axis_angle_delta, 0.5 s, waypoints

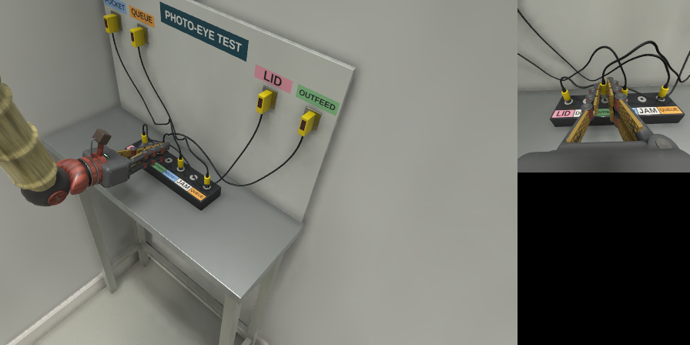R 700 168 87, 95 -19 -24, -19 -98 1, 14. Camera 173 -290 663, 70 24 -68, 43 -89 13

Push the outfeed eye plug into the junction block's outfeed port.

position: 1.1 -0.3 -0.4; rotation: 0.64 0.73 -0.24 0.4; gripper: 0.0
